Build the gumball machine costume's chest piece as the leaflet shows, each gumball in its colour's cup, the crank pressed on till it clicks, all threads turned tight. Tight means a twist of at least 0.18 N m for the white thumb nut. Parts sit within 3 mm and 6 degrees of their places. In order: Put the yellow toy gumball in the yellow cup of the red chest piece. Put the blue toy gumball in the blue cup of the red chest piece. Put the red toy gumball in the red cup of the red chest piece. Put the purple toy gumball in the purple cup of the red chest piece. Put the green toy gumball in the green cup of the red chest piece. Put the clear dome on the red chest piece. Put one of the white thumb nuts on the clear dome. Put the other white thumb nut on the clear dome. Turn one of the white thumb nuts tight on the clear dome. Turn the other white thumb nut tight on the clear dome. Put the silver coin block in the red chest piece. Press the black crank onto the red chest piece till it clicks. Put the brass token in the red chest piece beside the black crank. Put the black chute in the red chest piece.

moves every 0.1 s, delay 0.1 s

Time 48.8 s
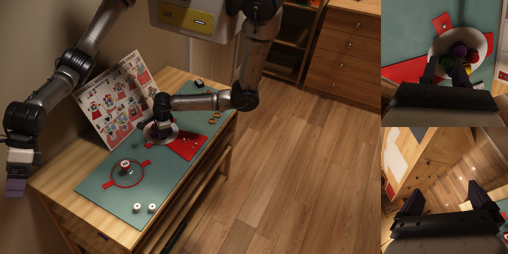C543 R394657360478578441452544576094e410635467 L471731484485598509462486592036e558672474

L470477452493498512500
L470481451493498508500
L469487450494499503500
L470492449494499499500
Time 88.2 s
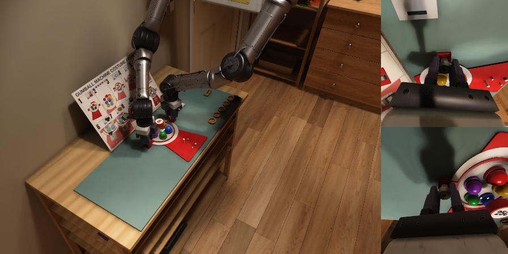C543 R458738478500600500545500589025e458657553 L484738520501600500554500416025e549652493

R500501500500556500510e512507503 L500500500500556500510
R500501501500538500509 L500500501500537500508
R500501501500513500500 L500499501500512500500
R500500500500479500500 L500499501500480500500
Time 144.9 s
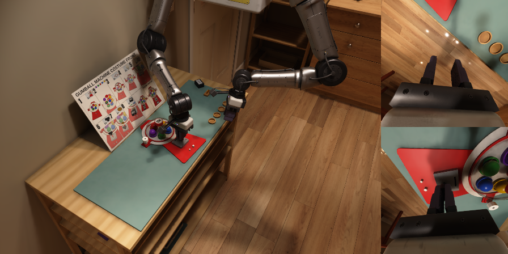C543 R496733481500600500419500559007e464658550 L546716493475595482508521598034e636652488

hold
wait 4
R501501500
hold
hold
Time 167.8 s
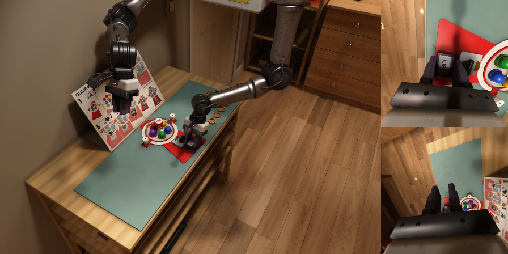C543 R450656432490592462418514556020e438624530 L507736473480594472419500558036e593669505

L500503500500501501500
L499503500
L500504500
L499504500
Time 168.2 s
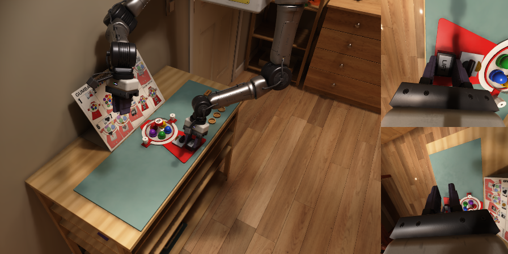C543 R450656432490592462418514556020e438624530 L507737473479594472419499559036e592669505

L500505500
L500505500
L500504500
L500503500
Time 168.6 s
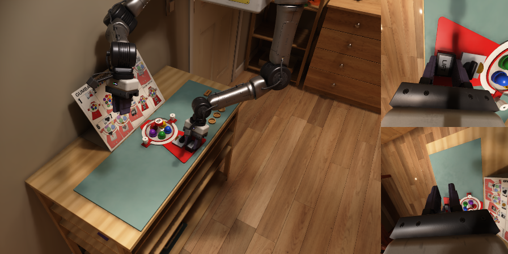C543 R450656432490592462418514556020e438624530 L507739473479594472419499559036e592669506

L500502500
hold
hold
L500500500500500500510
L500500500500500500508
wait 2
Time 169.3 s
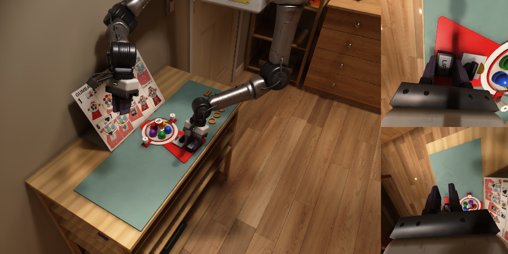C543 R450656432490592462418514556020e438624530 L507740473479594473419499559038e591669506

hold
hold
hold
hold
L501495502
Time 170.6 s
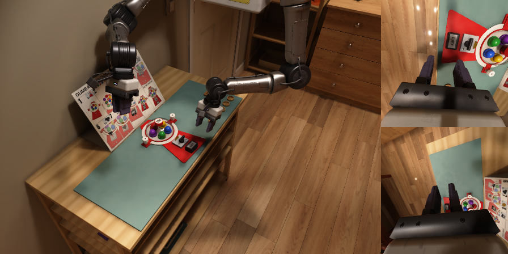C543 R450656432490592462418514556020e438624530 L523712478475594479420492560044e614667505

L515480504502501502500
L507490501
L502497501501500500500
hold
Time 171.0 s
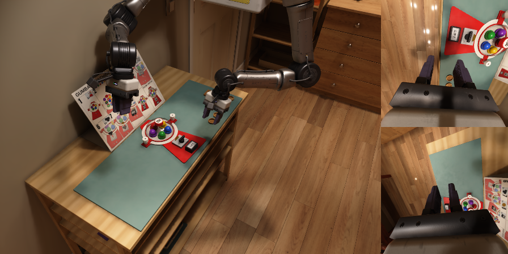C543 R450656432490592462418514556020e438624530 L527707479473594481421490560044e619666504

hold
L500500500
hold
hold
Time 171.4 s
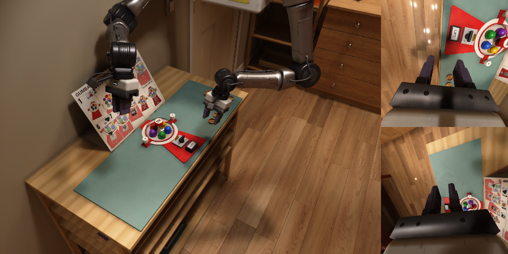C543 R450656432490592462418514556020e438624530 L527707479473595481421490560044e619666504

hold
hold
hold
hold
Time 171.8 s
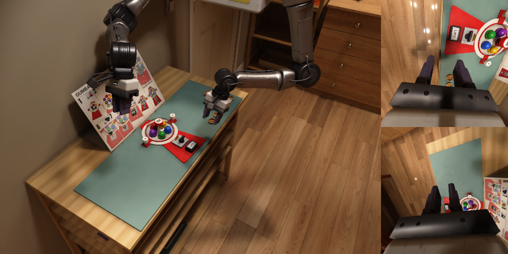C543 R450656432490592462418514556020e438624530 L527707479473595481421490560044e619666504

done
